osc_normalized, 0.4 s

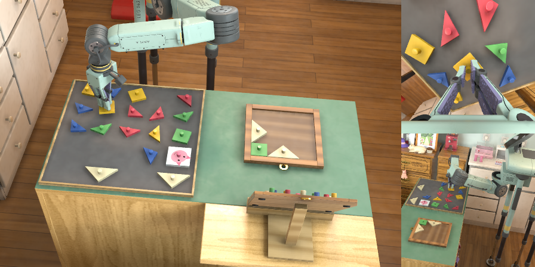R 594 -166 797, 0 0 -100, 89 -45 0, 10. Base. Camera 1782 208 2022, -66 -4 -75, -9 100 3

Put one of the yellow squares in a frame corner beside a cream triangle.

[0.083, 0.471, 0.159, 0.002, 0.005, -0.050, 1.00, 0.000, 0.000, 0.000]
